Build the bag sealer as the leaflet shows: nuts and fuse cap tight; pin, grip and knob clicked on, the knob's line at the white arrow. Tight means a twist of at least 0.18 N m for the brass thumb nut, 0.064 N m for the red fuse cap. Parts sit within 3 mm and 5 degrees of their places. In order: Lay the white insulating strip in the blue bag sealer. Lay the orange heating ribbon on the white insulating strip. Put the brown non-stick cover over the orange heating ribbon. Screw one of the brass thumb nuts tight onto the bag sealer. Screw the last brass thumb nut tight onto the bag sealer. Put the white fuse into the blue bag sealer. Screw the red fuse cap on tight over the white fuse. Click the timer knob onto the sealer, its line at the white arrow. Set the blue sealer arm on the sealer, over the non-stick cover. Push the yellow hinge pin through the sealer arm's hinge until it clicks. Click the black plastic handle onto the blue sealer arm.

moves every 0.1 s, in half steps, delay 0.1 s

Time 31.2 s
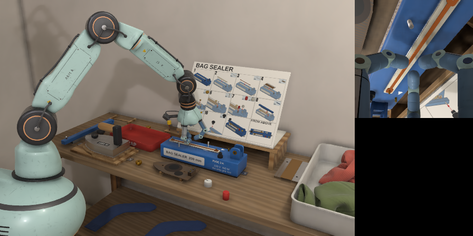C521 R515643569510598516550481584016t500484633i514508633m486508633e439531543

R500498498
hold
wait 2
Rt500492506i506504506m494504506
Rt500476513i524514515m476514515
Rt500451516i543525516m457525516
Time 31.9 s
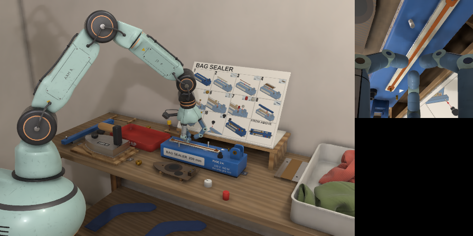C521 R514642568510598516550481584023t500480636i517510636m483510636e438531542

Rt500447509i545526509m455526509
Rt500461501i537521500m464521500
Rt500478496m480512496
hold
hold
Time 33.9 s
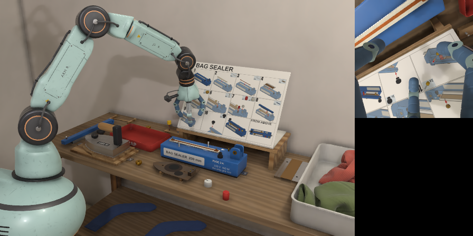C521 R514623582510597521502479598075t500448647i537521647m464521647e432527544

Rt500511500i489494500m511494500
Rt500512500i489494500m511494500
Rt500512500i489494500m511494500 B500497500
Rt500512500i489493500m511493500 B499494500
Rt500513500i490494500m507496500 B498491500
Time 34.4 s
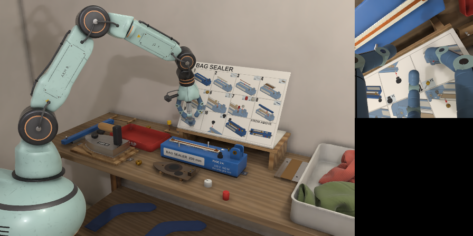C521 R514623582511597520503479598040t500465647i522513647m479512647e432527544

Rt500513500i495497500m506497500 B498488500
Rt500513499i496498499m504498499 B498486500
Rt500502499i495498498m505497498 B497483500
Rt500503498i492496497m507496497 B496480500
Rt500501500i499499500m501499500 B496478500
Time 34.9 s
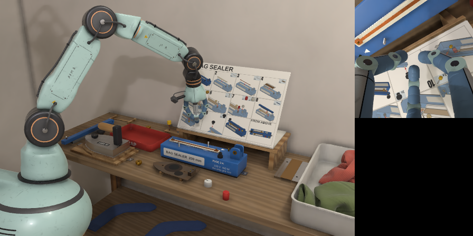C521 R521623578511597520503479598017t500480646i513508646m488507646e438527540

Rt500505499i497498498m503498498 B496475500
Rm502499499 B495473500
Rt500502501i503501501m497502501 B495471500
Rt500499501i500500501m499500501 B495469499
Rt500501499i498499499m502499499 B494467499
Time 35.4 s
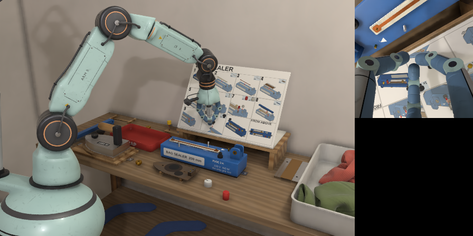C521 R534623570511597521503479598010t500484646i510506645m490506645e450527533

Rt500501500i500500501m500500501 B494466500
Rt500504499i497498499m503498499 B494464500
Ri498499499m502499499 B494463500
Rt500500501i503502501m497502501 B494462500
B493461500
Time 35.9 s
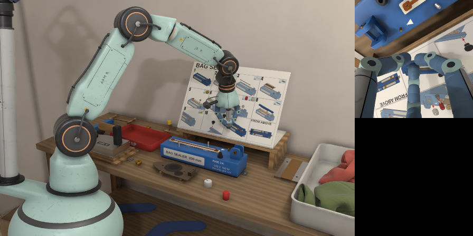C521 R551623560511597521503479598005t500487645i508505644m492505645e467527523

B493461500
B493461500
B493461500
B493461499
B493461499
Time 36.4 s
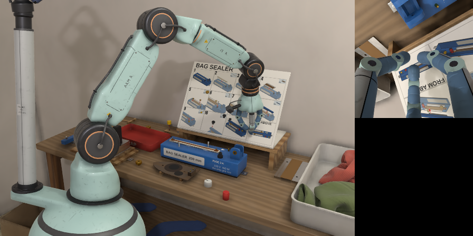C521 R570623549511597521503479598013t500485647i512507646m488507646e486527512

B494462500
B494463500
B494464500
B494465500
B494467500
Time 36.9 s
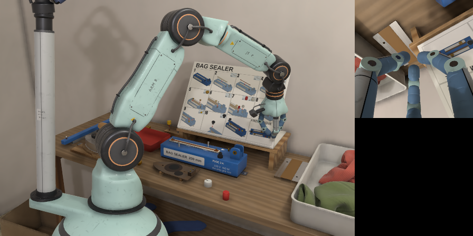C521 R588623538511597521503479598013t500485647i512507646m488507646e504527501

B494468500
B495470500
B496472500
B496475500
B496477500
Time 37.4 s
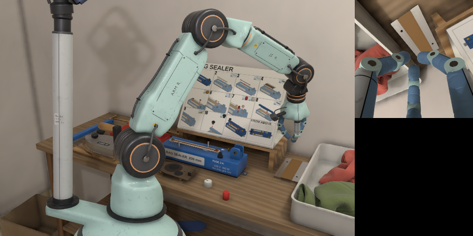C521 R603623529510597521503479598013t500485647i512507646m488507646e519527492

B496479500
B497482500
B497485500
B498488499
B498490499
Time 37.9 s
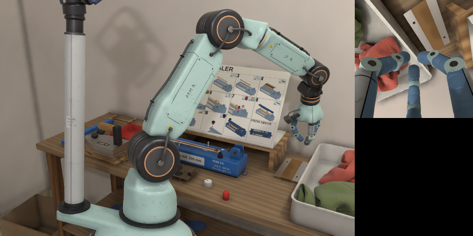C521 R611623524510597521503479598013t500485647i512507646m488507646e529527487

B499493500
B499496501
hold
hold
hold
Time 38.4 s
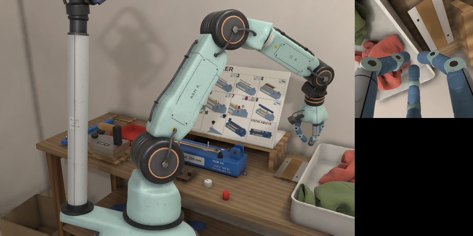C521 R614623523511597521503479598013t500485647i512507646m488507646e532527485

hold
R504498519500490498500
R510496543498478498500
R518496568498470498500
R526500584498464500500
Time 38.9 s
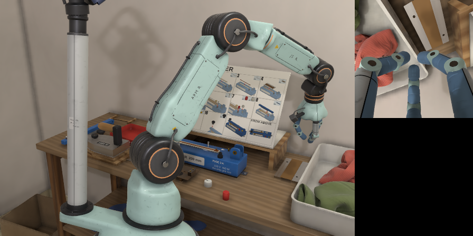C521 R615622529509597520492480598013t500485647i512507646m488507646e533529487

R530512594496462499500
R528528596497464497500
R522552594498468492500
R516574587498474490500
R513586575497480488500
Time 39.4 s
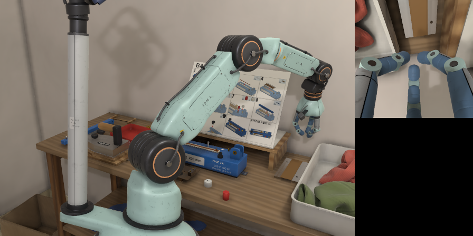C521 R622630554506598519460485591013t500485647i512507646m488507646e545545499

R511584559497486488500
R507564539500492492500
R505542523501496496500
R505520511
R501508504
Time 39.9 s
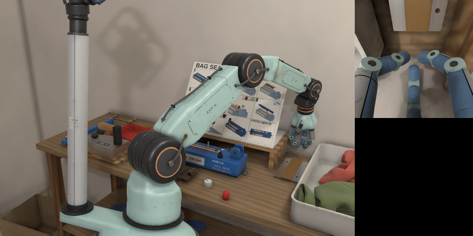C521 R625648566510598518451490586013t500485647i512507646m488507646e550559508

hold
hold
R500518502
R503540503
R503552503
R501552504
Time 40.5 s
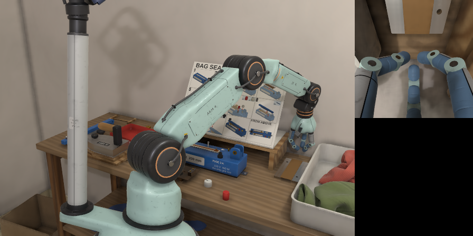C521 R625652567510598518451489586013t500485647i512507646m488507646e551562509

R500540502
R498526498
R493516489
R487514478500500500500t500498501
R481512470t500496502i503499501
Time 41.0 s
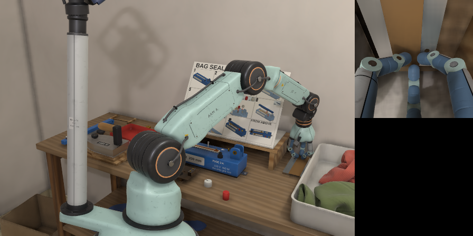C521 R625660567511598518451489586010t500488645i510508645m488507646e552565510

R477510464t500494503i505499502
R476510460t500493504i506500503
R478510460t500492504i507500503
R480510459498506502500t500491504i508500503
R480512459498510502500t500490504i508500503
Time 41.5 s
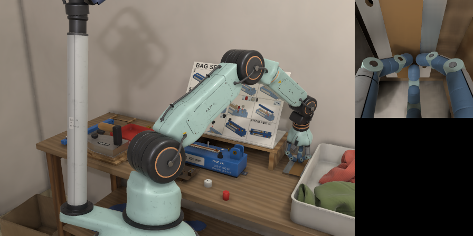C521 R620660558511598519451489586008t500489645i509507645m488507646e549556506

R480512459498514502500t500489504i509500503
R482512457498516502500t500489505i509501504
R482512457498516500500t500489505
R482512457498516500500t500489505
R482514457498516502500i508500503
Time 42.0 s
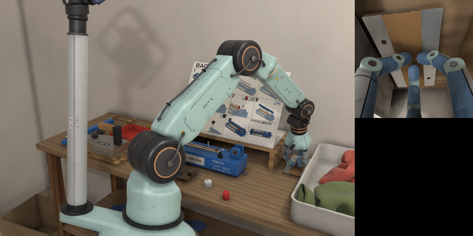C521 R615660548514598517462489592012t500487646i512507646m488507646e545548503

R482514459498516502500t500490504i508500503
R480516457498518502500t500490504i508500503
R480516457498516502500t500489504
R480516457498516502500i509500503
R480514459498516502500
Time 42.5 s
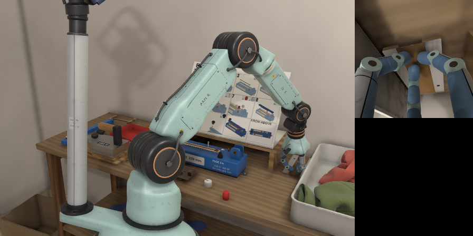C521 R611660538516598515476489596013t500486646i512508647m488507646e542542499

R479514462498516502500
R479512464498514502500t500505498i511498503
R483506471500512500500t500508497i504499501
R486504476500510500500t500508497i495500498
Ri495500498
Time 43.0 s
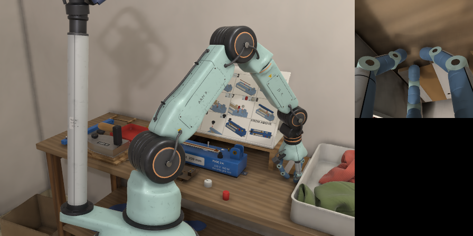C521 R606661529517598513489489599020t500481648i518508648m487508646e540538496

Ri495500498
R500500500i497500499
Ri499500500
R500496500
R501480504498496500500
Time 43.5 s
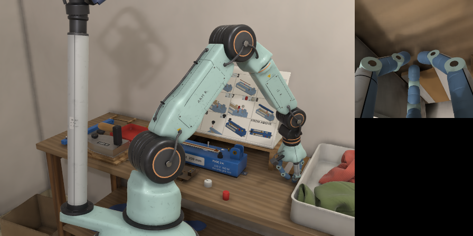C521 R605661527517598512492489599014t500485646i513508646m487508646e539537495

R504462516497490503500
R513456538492476508500
R526460560487462513500
R535474570485460514500
R540484575485464514500
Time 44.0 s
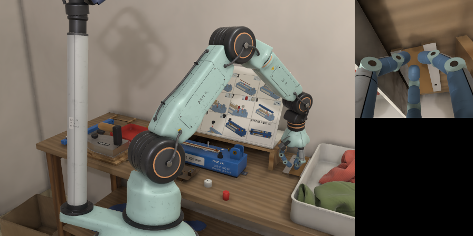C521 R608652536508599507471495596014t500485646i513508647m487508646e540539497

R544492576485472514500
R544498574486478511500
R536502559490486509500
R526502541493494506500
R515500521
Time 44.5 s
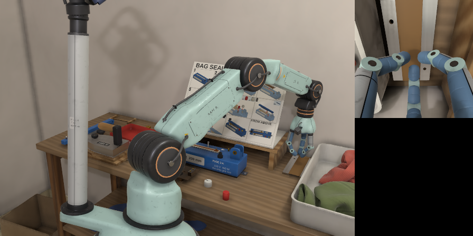C521 R619650554496600495452503587014t500485646i513508647m487508646e552562509

hold
R500500502
hold
Rt500503500i499499500m498501500
Rt500506497i497498498
Rt500506497m496502501
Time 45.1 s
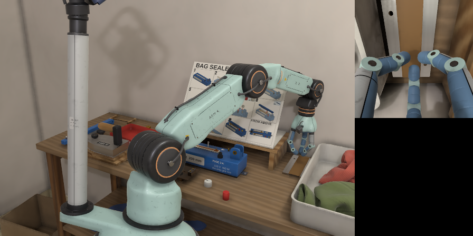C521 R620650556496600494452503587013t500486646i513508647m487508646e554568511

Rt500506497i497498498
Rt500506497i497498498m496502501
Rt500506496i497498498m496502501
Rt500506496i497498498m496502501
Rt500505496i497498498m496502501
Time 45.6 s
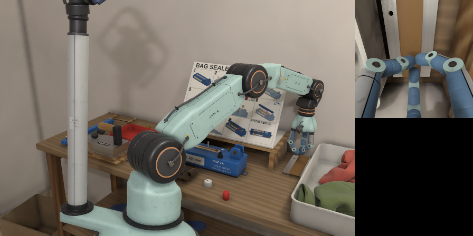C521 R620650556496600494452503587008t500495642i509505644m482510648e554568511

Rt500505496m496502501
Rt500505496m496502501
Rt500505496i497497498m496502501
Rt500505496m496502501
Rt500505496m496502501
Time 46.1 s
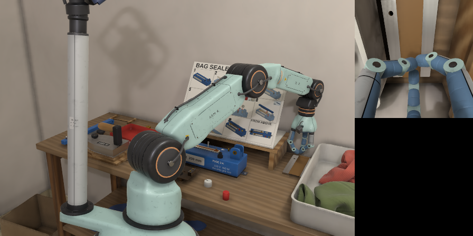C521 R620650556496600494452503587010t500498639i508506643m477513649e554568511

Rt500505496m499501499
Rm497502500
Rm496502501
Rm496502501
Rm496502501
Rm496502501
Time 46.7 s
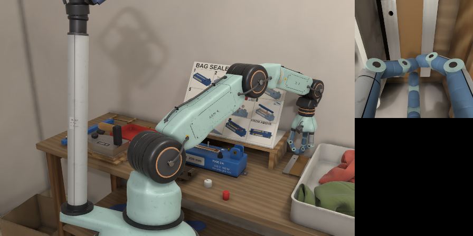C521 R620650556496600494452503587014t500499638i508507643m471516650e554568511

Rm496502501
Rm496502500
Rm496502500
Rm496502500
Rm496503500
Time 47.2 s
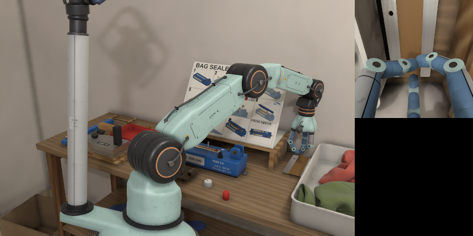C521 R620650556496600494452503587018t500499638i508507643m466519651e554568511

Rm496503500
Rm496503500
Rm499501499
Rm496502500
Rm496502500
hold
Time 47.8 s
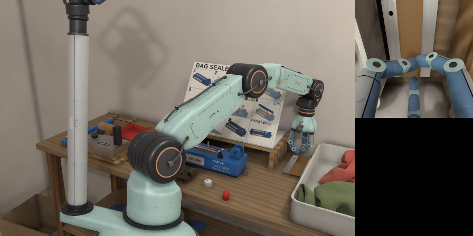C521 R620650556496600494452503587021t500499638i508507643m461523650e554568511

Rm496502500
Rm496502500
Rm496502500
Rm496502500
Rm496502500
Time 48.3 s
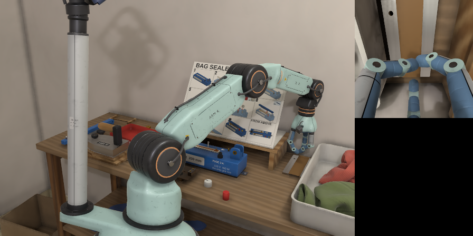C521 R620650556496600494452503587026t500499638i508507643m455526651e554568511

Rm496502500
Rt500505497m497502500
Rt500505496
Rm498502499
Ri498496498m499501499
Rt500505496m498501499
Rm497502499
Rt500505496i498496498
Rm497502499
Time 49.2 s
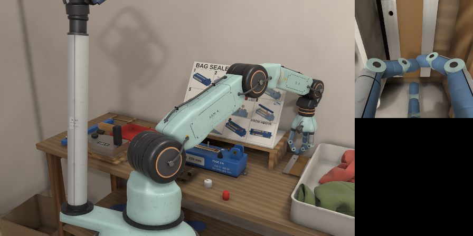C521 R620650556496600494452503587031t500500637i508507643m449530650e554568511

Rm497502499
Rt500505496m497502499
Rm497502499
Rm497502499
Rm497502499
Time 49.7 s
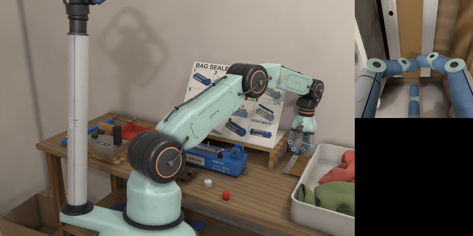C521 R620650556496600494452503587035t500500637i508508643m444533648e554568511

Rm497502499
Rm497502499
Rm497502499
R500502500
R504512507498506500500
R509524514496512501500t500505496m499500500
R512534516498510500500
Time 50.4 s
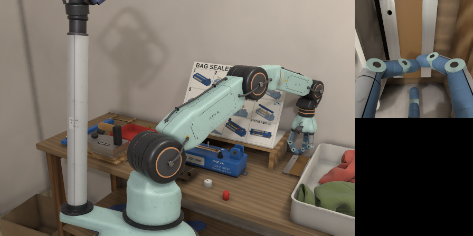C521 R621652557496600493454504589039t500500637i508508643m439536647e554570511

R509536510500506500500
R503526503t500504497
R500516502
R500508500
hold
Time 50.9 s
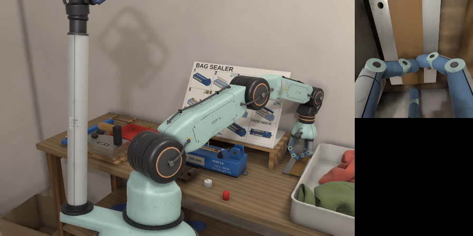C521 R622659559495600493458504591039t500500637i508508643m439536647e557578513

hold
hold
hold
R500504500
R500506500
R500508500
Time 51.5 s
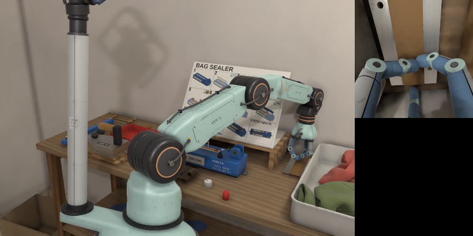C521 R622660559495600493458504591039t500500637i508508643m439536647e557578513

R500506500
R500506500
R500506500
R500504500
R500500500
Ri499497499
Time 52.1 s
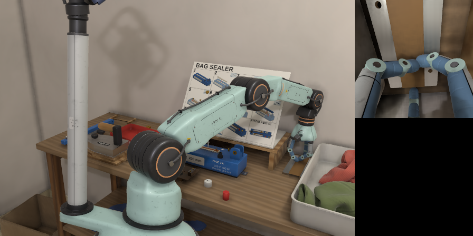C521 R622661559495600493458504591039t500500637i508508643m439536647e557579513

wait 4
R500500498
R499500494t500504497
R496498491
R496498491
R495500489t500505496
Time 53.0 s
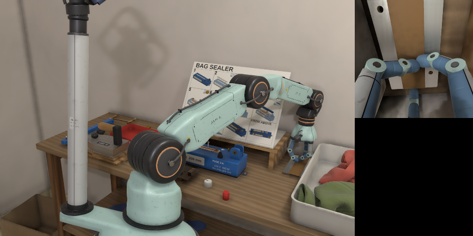C521 R621661557495600493458504591040t500501636i509508643m438536647e556577512

R495500489
R494498491
R494500491m501499500
R493500489
R495500489
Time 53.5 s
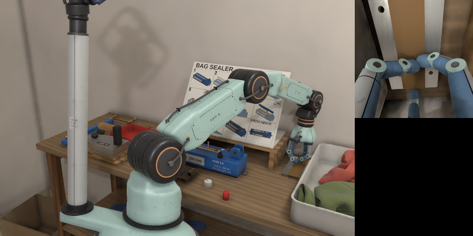C521 R620661555495600493458504591040t500501636i509508643m438535647e555572511

R493500489t500505496
R494498491
R496498491t500504497
R495500489m500501500
R493500489
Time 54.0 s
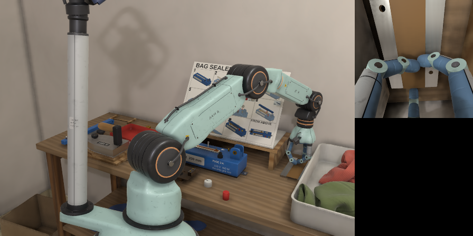C521 R618661552495600493458504591040t500501636i509509643m439535647e554568510

R494500491
R496500491
R495500489t500504497m500499500
R496500491
Rt500504498m501498501
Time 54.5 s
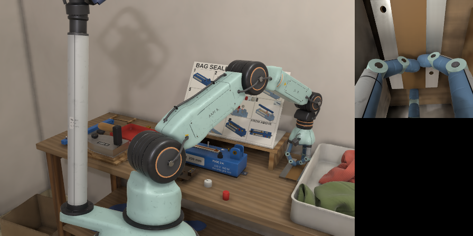C521 R617661549495600493458504591041t500501636i509509643m438536646e553565509

Rm501498501
hold
Rm501499500
R497500497498504498500t500504497m501501499
R489500488498512498500m500502499
R483498481500516498500t500504497m500502499
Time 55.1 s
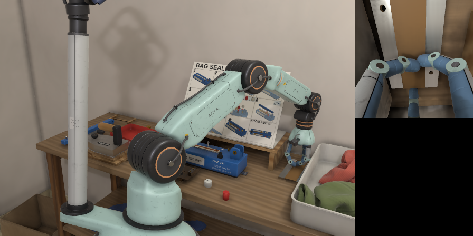C521 R616661548496600492460505592041t500502637i510509644m439535647e553564509

R484498477500514498500m500502500
R484498475500512500500m500500501
R484500475498510500500m501498501
R482500477498506500500m500497501
R482500477500504500500t500504497m502496501
